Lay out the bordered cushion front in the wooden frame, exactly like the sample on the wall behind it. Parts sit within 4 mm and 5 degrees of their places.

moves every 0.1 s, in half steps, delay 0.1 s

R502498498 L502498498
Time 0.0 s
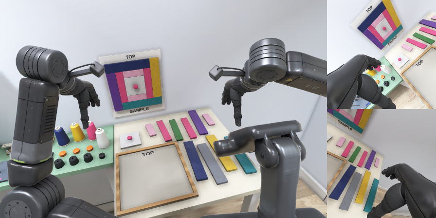C533 R547586373500600500496500600096t515488623i521606624m504606625r487607622l472604602e622567345 L439579370500600500504500400096t515512623i521394624m504394625r487393622l472396602e422595309

B504501500
B515503500
L502498500 B530506499
B543508499
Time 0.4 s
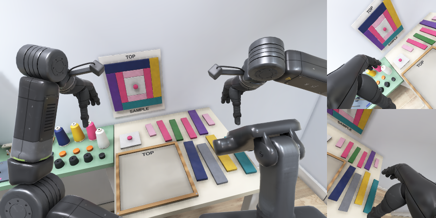C533 R547585375500600500496500600096t515488623i521606624m504606625r487607622l472604602e622567347 L438578372500600500504500400096t515512623i521394624m504394625r487393622l472396602e421595311

B549510499
B551510499
B546509499
B536507500
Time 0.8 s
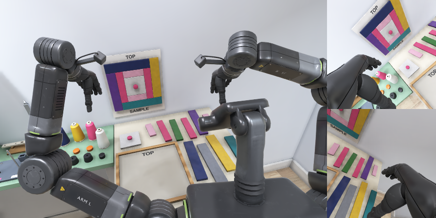C533 R542586398500600499496501600096t515488623i521606624m504606625r487607622l472604602e617567366 L433579395500600499504499400096t515512623i521394624m504394625r487393622l472396602e417595331

B521504500
hold
hold
hold
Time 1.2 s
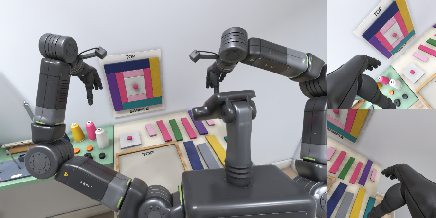C533 R540586405500600500496500600096t515488623i521606624m504606625r487607622l472604602e615566376 L432579402500600500504500400096t515512623i521394624m504394625r487393622l472396602e414595341

hold
hold
hold
hold
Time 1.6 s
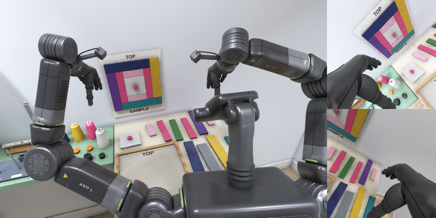C533 R540586405500600499496501600096t515488623i521606624m504606625r487607622l472604602e615567376 L432579402500600499504499400096t515512623i521394624m504394625r487393622l472396602e415595341

hold
hold
hold
R502498498
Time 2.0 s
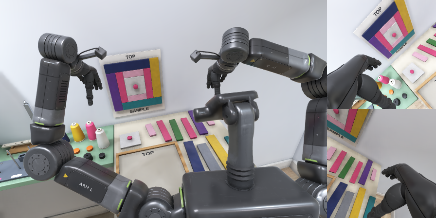C533 R540586404500600500496500600096t515488623i521606624m504606625r487607622l472604602e615567376 L432578402500600500504500400096t515512623i521394624m504394625r487393622l472396602e415595341

R503490495e495498505 L503488495e500492498
R502472490502500500500e492488507 L502472490502500500500e501478494
R503454488e491474504 L503452488e502462492
R502444490502500500500e492464500 L503442488502500500500e505452497
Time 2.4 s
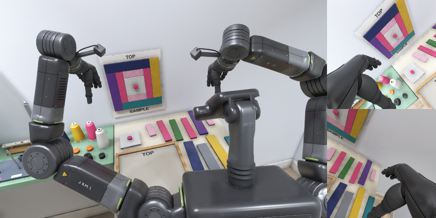C533 R540582404500600500496500600096t515488623i521606624m504606625r487607622l472604602e615566376 L432575401500600500504500400096t515512623i521394624m504394625r487393622l472396602e415593340

R503442495e490460498 L504440493e507450504
R502448498e491460496 L504446499e507452504
R502454500e495460495 L502452502e506456501
R502456500e497460493 L502456500e502458498
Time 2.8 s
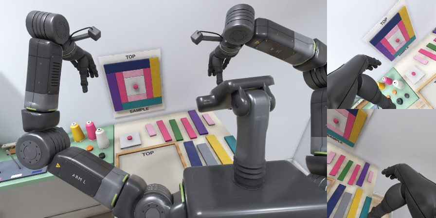C533 R541571403500600501496499600096t515488623i521606624m504606625r487607622l472604602e613558375 L432564400500600501504501400096t515512623i521394624m504394625r487393622l472396602e416583340

R502456500e498458491 L502456498e502460498
R502454500e498458491 L502454500e504458499
R502458500e498460491 L502456502e504458501
R503458503e497462493 L503458505e506458501
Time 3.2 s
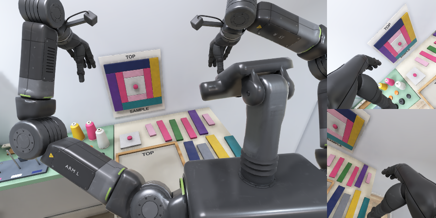C533 R540562403500600501496499600096t515488623i521606624m504606625r487607622l472604602e613549374 L432555400500600501504501400096t515512623i521394624m504394625r487393622l472396602e417574340

R503464505e497466495 L503464505e504462499
R503476505498500500500e498472500 L503474505e499470496
R501492504e499488504 L501490504498500500500
hold
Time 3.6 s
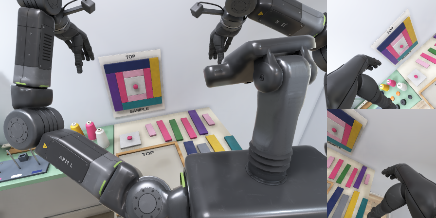C533 R540556404500600500496500600096t515488623i521606624m504606625r487607622l472604602e613542373 L432549402500600501504501400096t515512623i521394624m504394625r487393622l472396602e418566340

L502502500
hold
hold
hold
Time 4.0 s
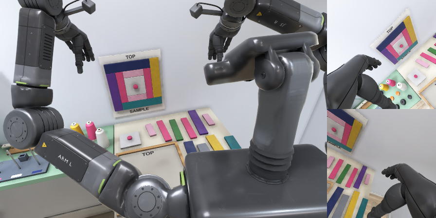C533 R540557405500600499496501600096t515488623i521606624m504606625r487607622l472604602e613542373 L432550402500600499504499400096t515512623i521394624m504394625r487393622l472396602e418566340

E504507
E514524
E525542
E527545
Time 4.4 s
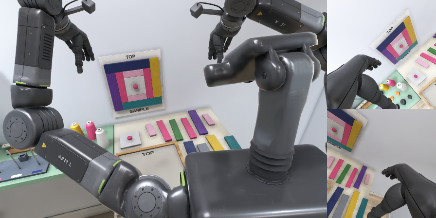C533 R540557404500600500496500600096t515488623i521606624m504606625r487607622l472604602e613542373 L432549402500600500504500400096t515512623i521394624m504394625r487393622l472396602e418566340

hold
hold
hold
hold
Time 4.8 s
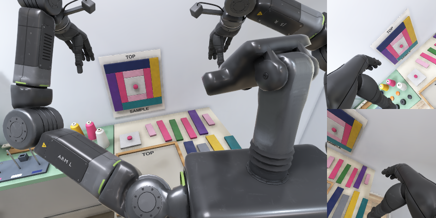C533 R540557405500600500496500600096t515488623i521606624m504606625r487607622l472604602e613542373 L432549402500600500504500400096t515512623i521394624m504394625r487393622l472396602e418566340

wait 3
R503496497 L503494497
R503494497e496504501 Le503498499
Re491510501 L504494495e504498499
Re489518502 Le506502500
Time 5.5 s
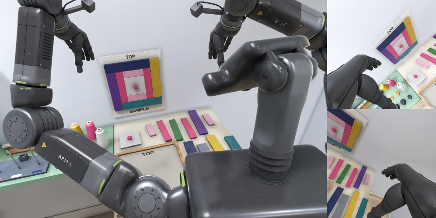C533 R540556404500600500496500600096t515488623i521606624m504606625r487607622l472604602e613542373 L432549402500600500504500400096t515512623i521394624m504394625r487393622l472396602e418566340

Re487520500 Le511502500
R501498496e485522501 L501496498e511502500
Re487520502 Le511502500
R501498496e489516500 L503496497e508502501
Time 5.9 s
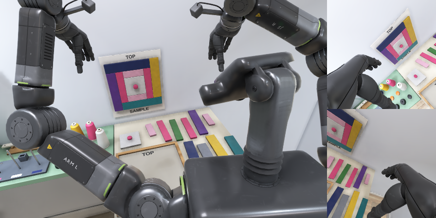C533 R540556405500600500496500600096t515488623i521606624m504606625r487607622l472604602e610546373 L432549402500600499504499400096t515512623i521394624m504394625r487393622l472396602e420566340

Re494510500
R503498497
hold
hold
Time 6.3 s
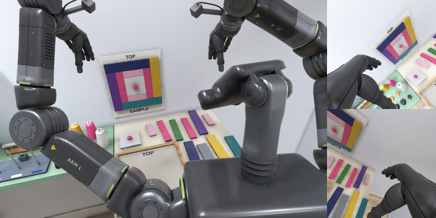C533 R540556404501600500496500600096t515488623i521606624m504606625r487607622l472604602e609548373 L432549402500600500504500400096t515512623i521394624m504394625r487393622l472396602e421567340

hold
hold
hold
Lr500503501
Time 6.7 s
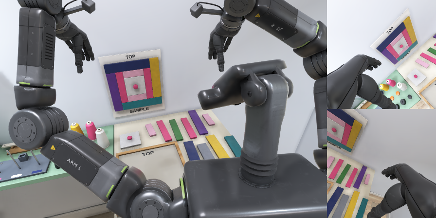C533 R540556405500600500496500600096t515488623i521606624m504606625r487607622l472604602e609548373 L432549402500600500504500400096t515512623i521394624m504394625r487393622l472396602e421567340

Li501500500m501500500r500525500l501510505
Li502500500m502500500r501555484l504540505
Li502500500r502558458l507562483
Lr502536446l506551456
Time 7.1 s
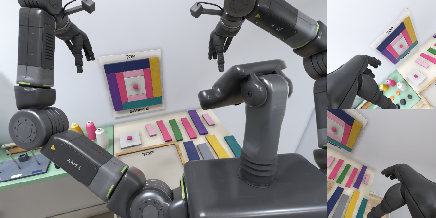C533 R540556404500600500496500600096t515488623i521606624m504606625r487607622l472604602e609548373 L432549402500600500504500400096t515512623i523395624m505394625r488437614l475425610e421567340

Lr501512463l503523457
Ll500501477
Lr500500497l500499494
L508502496500502500500t500497501i500506501m500503500l500499496
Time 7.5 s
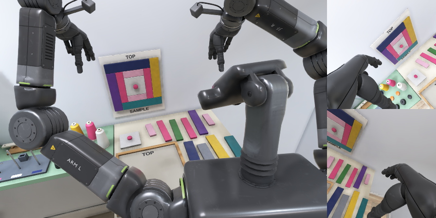C533 R540556405500600500496500600096t515488623i521606624m504606625r487607622l472604602e609548373 L432549402500600500504500400096t515512623i523394624m506394625r490460567l478461563e421567340

L530520498500510500500t500491501i500512501m500509500
L556542498499518502500t500489501i501514501m500512500
L577560497499526502500t500488500i501512500m500512500
L589570495500530500500t500489500i500511500m500512500
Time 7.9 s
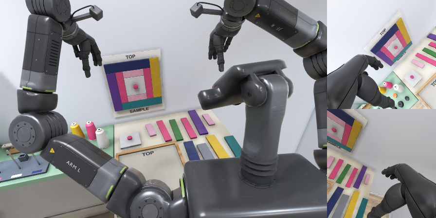C533 R540556404500600500496500600096t515488623i521606624m504606625r487607622l472604602e609548373 L439555402499600499496499400081t515502624i524408626m506404625r490460567l478461560e419570340

L593574494501532498500t500488500i500510500m500512500e479540493
L595576495501532498500t500493500i500504500m500510500
L594574497501532498500t500495500i500503500m500505500
L594574497500532500500t500496500m500503500
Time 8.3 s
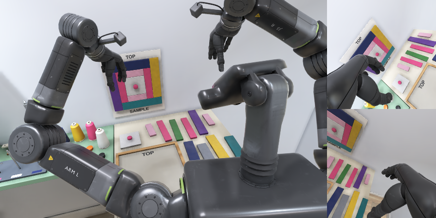C533 R540556404500600500496500600096t515488623i521606624m504606625r487607622l472604602e609548373 L457570401499600500474500403057t515490624i524418626m506418625r490460567l478461560e415578339

L596574497500532500500t500494500i500504500m500502500r500500499l501500499
L594574497501532498500t501483498i499510499m500509498r501500497l501500497
L592574496499532497500t500497500i500502500m500502500r501500500l501500500e500518513
L592574496499532497500t500504500i500497500m501498500r500500501
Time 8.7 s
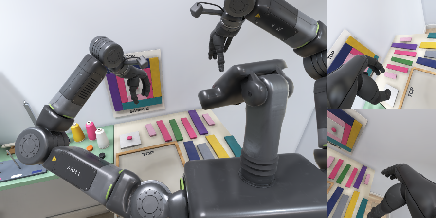C533 R540556405500600500496500600096t515488623i521606624m504606625r487607622l472604602e609548373 L475586401499600500453500412039t516479624i523426625m506424624r490460565l479461558e414583342

L594574497500532500500t499508501l500500501
L596576497500532500500
L594574497500532500500m500499500
L594574497501532498500
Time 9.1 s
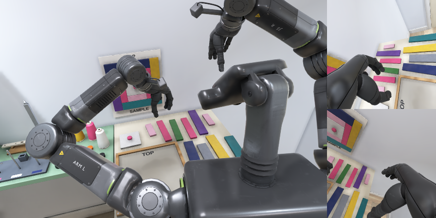C533 R540556405500600500496500600096t515488623i521606624m504606625r487607622l472604602e609548373 L494601401499600500435499424050t515486625i524421625m507420625r490460566l479461560e416586347

L594574497501532498500e527514550
L592574496501532498500
L592574496503532499500
L592574496502532501500
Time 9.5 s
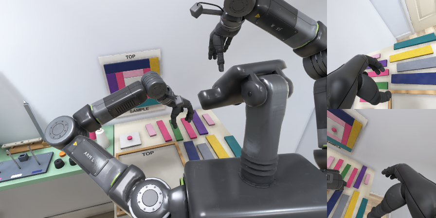C533 R540556405501600500496500600096t515488623i521606624m504606625r487607622l472604602e609548373 L513617400500600500419500441051t515486625i524421625m507420625r490460566l479461560e422589358

L594576497500532500500
L592574496500532500500e557528562
L592574496501530498500e562532560
L592572496503530499500e567534557
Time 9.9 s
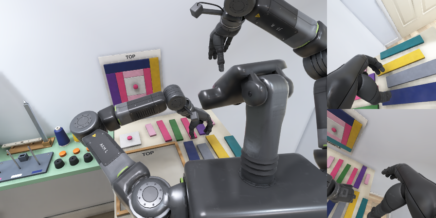C533 R540556405501600500496500600096t515488623i521606624m504606625r487607622l472604602e609548373 L531632400499600500408499460051t515486625i524421625m507420625r490460566l479461560e432595371

L590568497501524498500e571536552
L586562496500520500500
L565550497500512500500
L539536497503506499500
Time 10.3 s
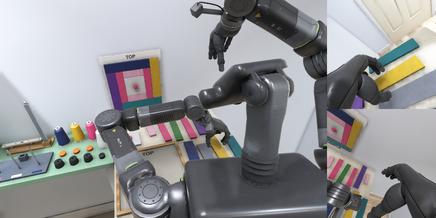C533 R541556404500600500496500600096t515488623i521606624m504606625r487607622l472604602e609548373 L549646399499600500403499476051t515486625i524421625m507420625r490460566l479461560e447601382

L515516499503502499500
hold
L500498500
L501498498
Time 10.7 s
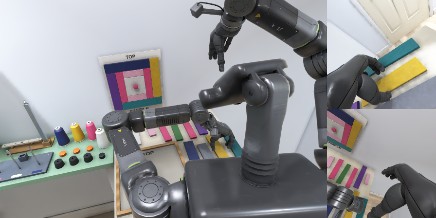C533 R541556404500600500496500600096t515488623i521606624m504606625r487607622l472604602e609548373 L552650399500600501403500478051t515486625i524421625m507420625r490460566l479461560e451604384

hold
hold
L501496498
L501494498
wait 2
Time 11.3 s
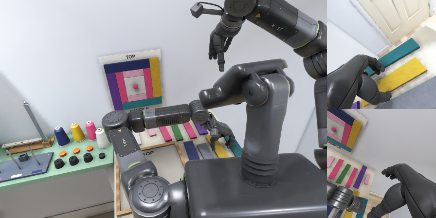C533 R541556405500600500496500600096t515488623i521606624m504606625r487607622l472604602e609548373 L552650399500600501403500478051t515486625i524421625m507420625r490460566l479461560e451604384

hold
L501514498498500499500
L503528499
L503534499
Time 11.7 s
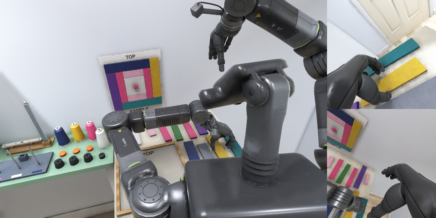C533 R541556404500600500496500600096t515488623i521606624m504606625r487607622l472604602e609548373 L552651399500600500403500478051t515486625i524421625m507420625r490460566l479461560e451605384

L501528498
L501516498
hold
hold
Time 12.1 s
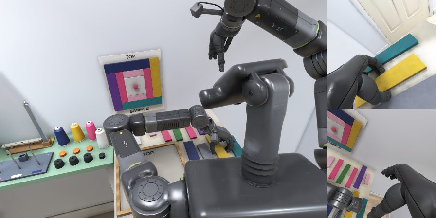C533 R541556404500600500496500600096t515488623i521606624m504606625r487607622l472604602e609548373 L552656399500600500403500478051t515486625i524421625m507420625r490460566l479461560e451608384

hold
Lt501497500i500503500m500502500
Lt500491500i500508500m500508500
Lt500488500i500512500m500512500
Lt500491500i500507500m500507500
Lt501495499i500500499m500499500r500500499
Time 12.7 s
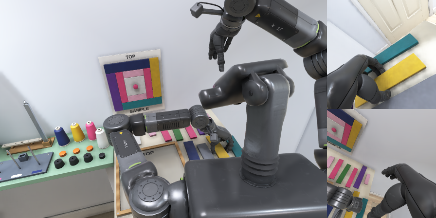C533 R541556404500600500496500600096t515488623i521606624m504606625r487607622l472604602e609548373 L552656399500600500403500478041t515483625i524427626m507427625r490460566l479461560e451608384

Lt501491498i499501499m499500499r500500497l500500498
L499498497t501487498i499503499m499502499l501500497
L499472497t501489498i499505499r500500497
L496448499t501488498i500507499m500506498r500500497l501499497
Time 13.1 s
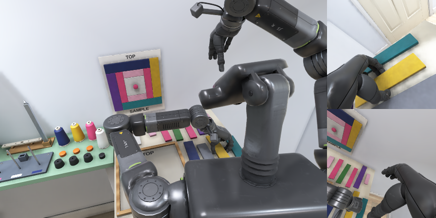C533 R541556405500600500496500600096t515488623i521606624m504606625r487607622l472604602e609548373 L552656399500600500403500478041t515482624i523426625m506426625r490460564l479461558e451608384

L485442495i500508499r500500497e487466494
L474458491r500500497l500500498e475474487
L460472486m500506499r500499497l500500498
L448482484
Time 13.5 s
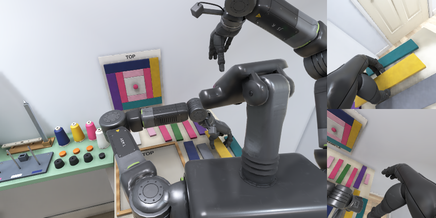C533 R541556404500600500496500600096t515488623i521606624m504606625r487607622l472604602e609548373 L549647399500600500403500478040t515481624i524427625m506426625r490460560l479460555e448603383

L427488479r500499498l500499498
L408492472
L397496468
L395498468r500499499l500499499e411504414
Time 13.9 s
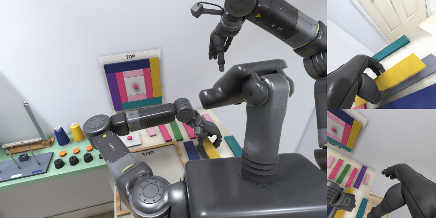C533 R541556405500600500496500600096t515488623i521606624m504606625r487607622l472604602e609548373 L535644395500600500403500477040t515481624i524427625m506426625r490459558l478459552e436603374

L394500470e420504409
L394500470e425504400
L402506472r499499499l500500499e437508402
L409512475500502500500
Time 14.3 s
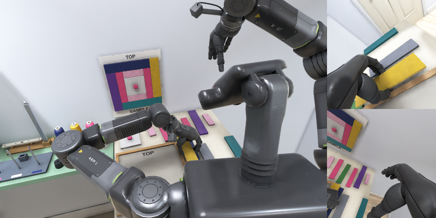C533 R540557404500600500496500600096t515488623i521606624m504606625r487607622l472604602e609548373 L514645389501600500403501477040t515481624i524427625m506426625r490458557l478458552e419604356

L435520480
L462522487
L486514493
L496504499499500502500
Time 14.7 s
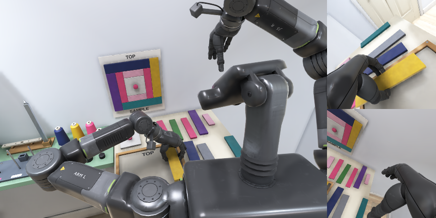C533 R540556404501600500496500600096t515488623i521606624m504606625r487607622l472604602e609548373 L499648385501600500402501478040t515481624i524427625m506426625r490458556l478458551e411606340

hold
hold
hold
L503502497
L504508499501500503500
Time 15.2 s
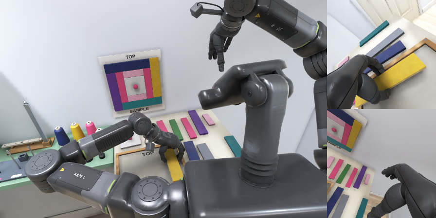C533 R540556405500600500496500600096t515488623i521606624m504606625r487607622l472604602e609548373 L499649385500600500402500478040t515481624i524427625m506426625r490458556l478458551e410606339

L504512499
L503512499
L501512498
L501510498
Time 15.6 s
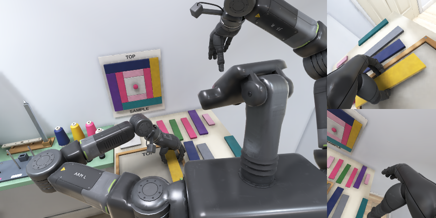C533 R540556405500600500496500600096t515488623i521606624m504606625r487607622l472604602e609548373 L499652385499600500402499478040t515481624i524427625m506426625r490458556l478458551e411607340

L502510501
L502510501
hold
hold
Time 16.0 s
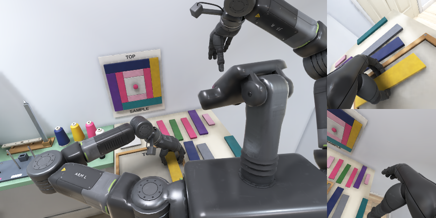C533 R540556404500600500496500600096t515488623i521606624m504606625r487607622l472604602e609548373 L499654385499600500402499478040t515481624i524427625m506426625r490458556l478458551e411608340

hold
hold
L501498498501498498500t500491499i499505499m500504499r500499500
Lt500497500i500502500m500501500r500499500
L501498498501500496500t500501500i500499500m500499500r500501500
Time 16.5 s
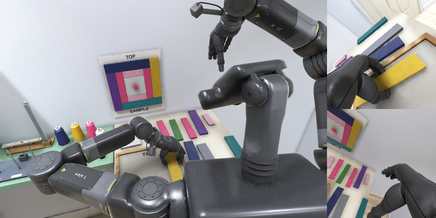C533 R540556405500600500496500600096t515488623i521606624m504606625r487607622l472604602e609548373 L499654385500600501403501478040t515482624i524427625m506426625r490457556l478458551e410608339

L501496498502502494500t500501500i500499500m500499500r500501500
L499494497503500486500t500502500i500498500m500498500
L499492497503500478500t500503500i500498500m500498500
L504492499504500476500t500504500i500496500m500497500
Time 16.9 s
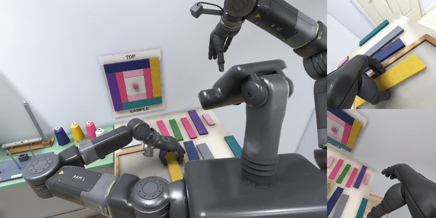C533 R540556405500600500496500600096t515488623i521606624m504606625r487607622l472604602e609548373 L499654385507600502403507478044t515484624i524425626m507424625r490458556l478458551e410608337

L512492502505500480500i500497500m500497500
L524496504504500489500t501503500
L532498505
L525498502
